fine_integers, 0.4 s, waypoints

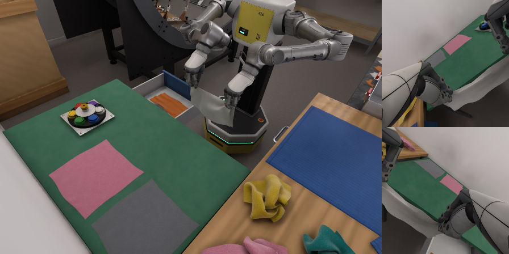R 760 92 986, 1 0 -100, 100 2 1, 0, tips 16 33 134, 25 47 133, 6 48 134, -11 47 60. L 759 286 986, 2 0 -100, -100 4 -2, 0, tips 17 -39 136, 26 -51 135, 6 -52 135, -11 -47 60. Base. Camera 1436 623 1593, -55 -43 -71, -66 75 6
75992,9161,98607,21912,22399,201,0,1569,3332,13440,2478,4748,13325,626,4823,13353,-1074,4710,6021,75917,28610,98645,-21643,22628,-177,0,1657,-3944,13567,2632,-5140,13479,648,-5218,13519,-1064,-4680,6024,0,0,0

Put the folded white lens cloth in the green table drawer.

71378,-5729,98222,21915,22427,114,0,1771,4958,12967,2340,4419,13163,576,4404,13128,-1073,4716,6018,71227,13744,98312,-21626,22642,-153,0,1902,-6012,12872,2327,-4390,13168,579,-4522,13134,-1063,-4688,6027,-23,-18,-1
